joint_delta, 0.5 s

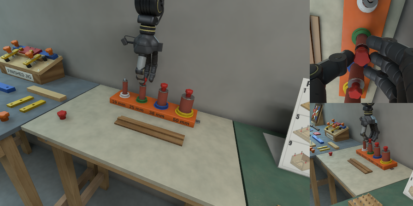R joints 32 38 9 99 -9 43 -9, 684 -290 145, 0 0 -100, 99 -15 0, 25, tips 0 -24 176, 30 16 176, 0 24 178, -30 16 176. Torso joints 570. Camera 49 -370 384, 87 2 -49, 9 -99 12

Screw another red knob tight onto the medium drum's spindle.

R391498353499637495995485t500510497i500500500m500488496r500500500 T502
